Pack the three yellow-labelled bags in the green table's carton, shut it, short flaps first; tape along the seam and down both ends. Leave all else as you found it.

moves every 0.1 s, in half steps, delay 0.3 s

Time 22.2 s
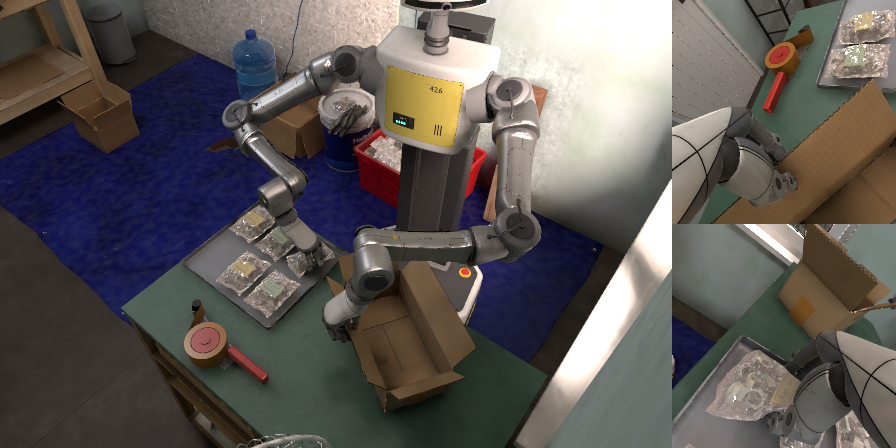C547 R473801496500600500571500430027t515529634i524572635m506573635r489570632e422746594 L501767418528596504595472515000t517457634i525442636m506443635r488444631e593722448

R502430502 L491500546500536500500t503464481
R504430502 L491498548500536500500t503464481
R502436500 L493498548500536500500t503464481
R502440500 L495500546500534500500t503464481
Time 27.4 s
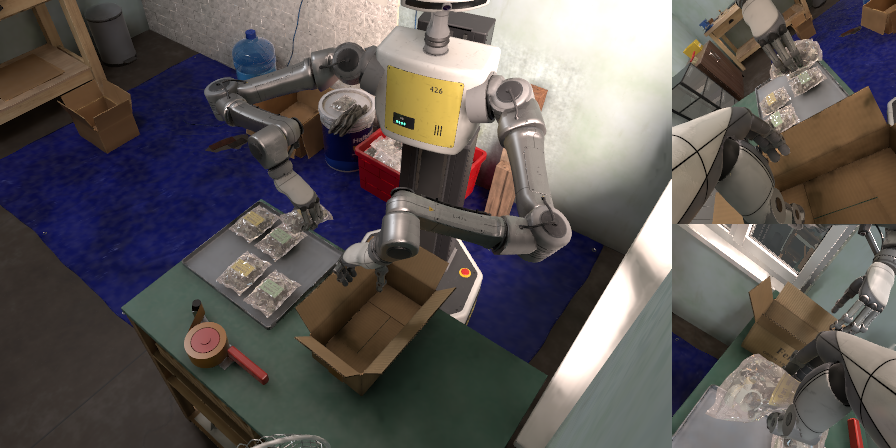C547 R475753493500600500572500430028t515528634i524572635m507573635r489569632e414720580 L515750434509599493586489450068t512491634i525407635m507407635r489406632e613719445

R546498407500498502500 L576490424502488506500t498510499i500490500m500489500r500490499
R544498409 L576490426502488504500t499510497i500489497m500489498r500490498
R544498407498498502500 L574492426502486504500t499511495i500489495m500489496r500489496
R544500407498498504500 L570492426502486504500t499511494i500489494m500489494r500490495e520482502
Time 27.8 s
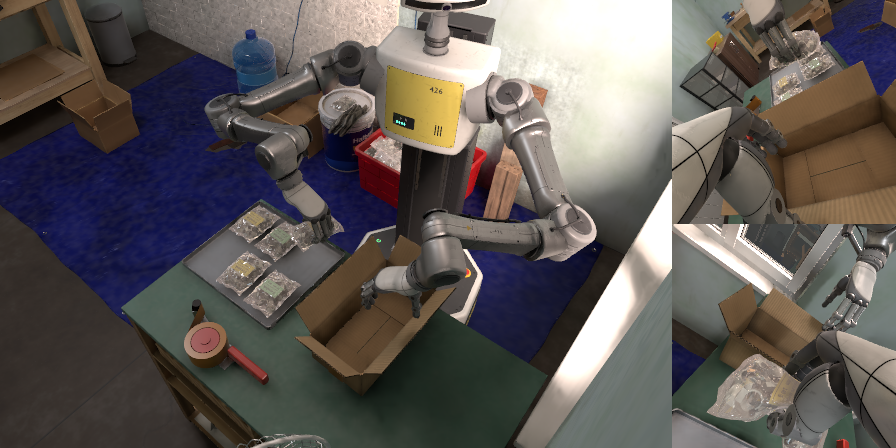C547 R482750475499600502573502431028t515528634i524572635m507573635r489569632e419721562 L529749418506600496591493459093t510503634i525395635m507394635r489393632e622718446

R544500407 L568492428502486504500t499512495i500488493m499489493r500492494
R544500407500500502500 L557490441500488504500t498513495i500489492m499489492r500493494
R542500409500498502500 L543492459500492502500t499511494i500489492m500489492r500489491
R540500413 L523494477t499510493i500489491m500489491r500487490
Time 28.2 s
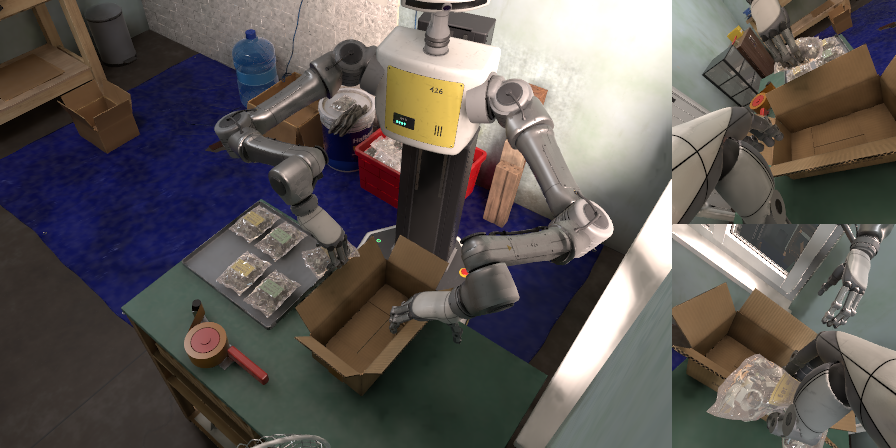C547 R493750452497600504574505433028t515528634i524572635m507573635r489569632e433720536 L547747399502600500595498469104t508518628i525380630m507379630r489379627e631714447

R538498417498500502500 Lt499510492i500489490m500489490r500487489
R530498431498500502500 L498498504498500500500t499511491i500490491m500491491r500491492
R523500447 Lm500494494r500493493
R513500472496500502500 Lt500503496
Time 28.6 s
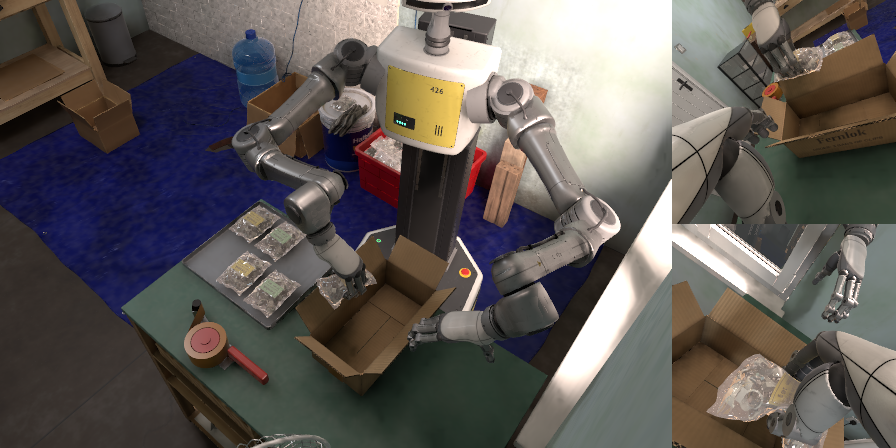C547 R501750434496600505575506434028t515528634i524572635m507573635r489569632e445717523 L555746390500600501596500474104t507528625i525367621m506367621r488368618e631713447

R504498492 Lr500498498
Lt500501499
hold
R498498504
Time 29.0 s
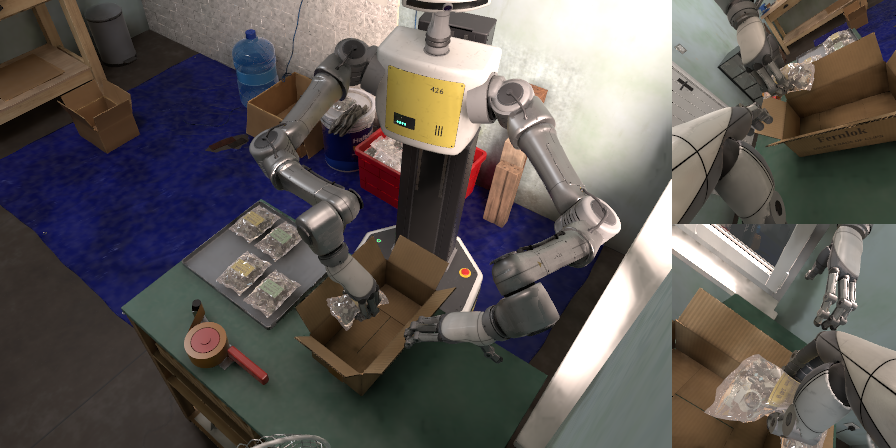C547 R507750422495600506575508434028t515528634i524572635m507573635r489569632e456714514 L555746390499600500596500474104t506539616i525358612m506357612r488358608e632713447

hold
hold
R496498506 L498496506
hold
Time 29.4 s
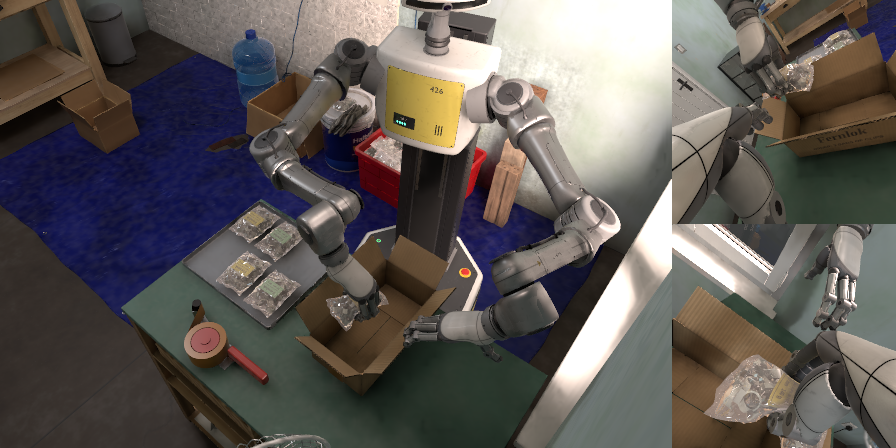C547 R506750421494600504575507434028t515528634i524572635m507573635r489569632e456714514 L554746390500600500596500474104t506539615i525357612m506357612r488357608e632713447

R498496504
hold
hold
hold
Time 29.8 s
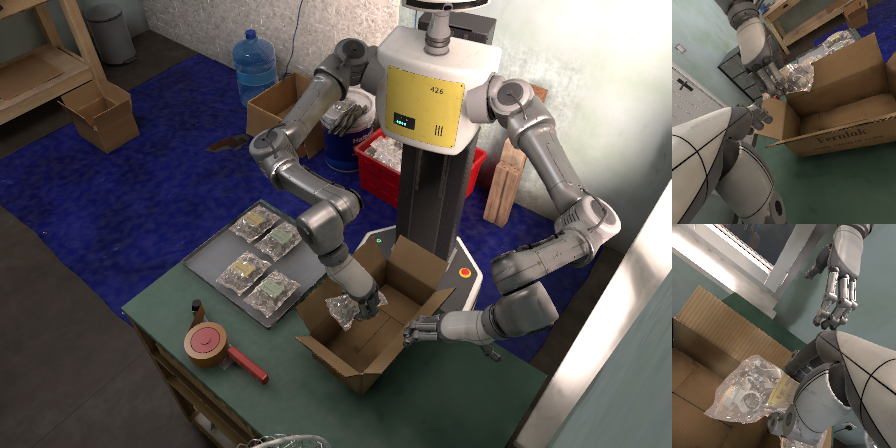C547 R506750422494600504575507434028t515528634i524572635m507573635r489569632e456714514 L554746390500600500596500474104t506539615i525357612m506357612r488357608e632713447

R500526504
R500558504
R498582502
R500594502
